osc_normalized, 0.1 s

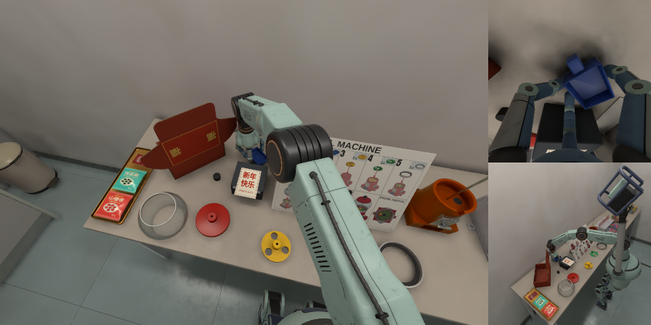R 550 317 24, -8 -10 -99, -19 -97 12, 47, tips 0 -16 146, 54 33 147, -13 8 146. Base. Camera 42 226 736, 55 12 -83, 22 -98 0

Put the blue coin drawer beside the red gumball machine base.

[0.000, 0.000, 0.000, 0.000, 0.000, 0.000, 0.55, 0.000, 0.000, 0.000, 0.000, 0.000, 0.000, 0.000, 0.000, 0.000, 0.000, 0.000, 0.000]
